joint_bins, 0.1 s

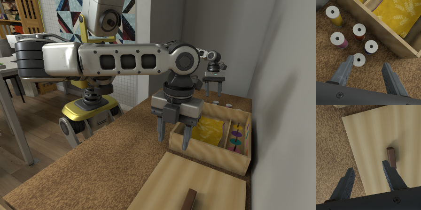R joints 110 27 -103 67 -72 93 -61, 545 -172 967, 0 0 -100, 98 17 0, 55. L joints 117 81 -118 95 112 -67 -42, 457 396 894, 30 -36 -88, -77 -63 0, 56. Torso joints 311. Base. Camera 714 -485 1241, -52 73 -44, 80 60 5

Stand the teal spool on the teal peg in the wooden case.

128 128 128 128 128 128 128 127 125 124 129 121 134 126 115 130 128 128 128 128
